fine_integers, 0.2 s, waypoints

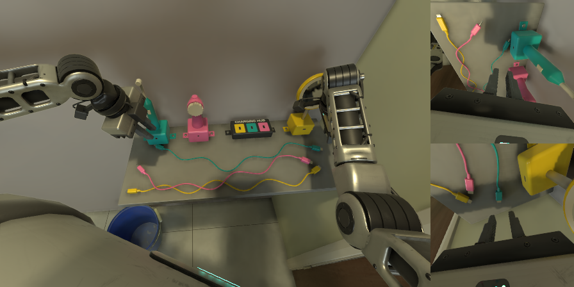R 577 -175 81, 15 -33 -93, 96 26 7, 28. L 362 314 132, 30 -17 -94, 94 21 26, 17. Base. Camera 110 26 513, 57 21 -79, 35 -94 0
57707,-17466,8065,17199,22140,-2393,2843,36197,31365,13170,17811,21522,902,1706,0,0,0

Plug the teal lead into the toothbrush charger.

58145,-17774,6711,18637,21894,-2607,2843,36786,30928,11526,19216,21787,1308,1706,2,0,0
